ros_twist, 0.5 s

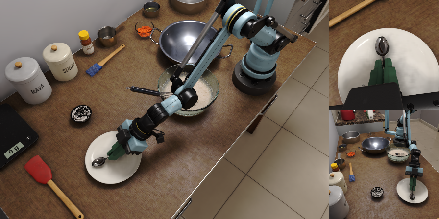R 523 302 29, 69 25 -68, 34 -94 0, 5. Camera 378 646 805, -3 -55 -84, -100 5 0

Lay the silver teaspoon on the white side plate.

twist: {linear: {x: 0.000, y: 0.000, z: 0.000}, angular: {x: 0.00, y: 0.00, z: 0.00}}
gripper: {position: 0.020}
